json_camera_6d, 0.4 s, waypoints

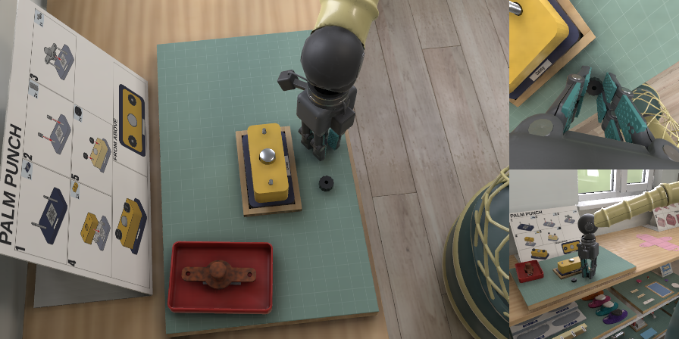R 115 -51 1046, 3 45 89, 77 -58 27, 21. Camera 964, -3 -45 -89
{"arm": {"position": [0.115, -0.051, 1.046], "rotation": [-0.641, -0.676, 0.364, 0.767, -0.581, 0.271], "gripper": 0.021}}

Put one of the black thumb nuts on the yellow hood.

{"arm": {"position": [0.105, -0.081, 0.989], "rotation": [-0.753, -0.577, 0.318, 0.658, -0.679, 0.326], "gripper": 0.016}}
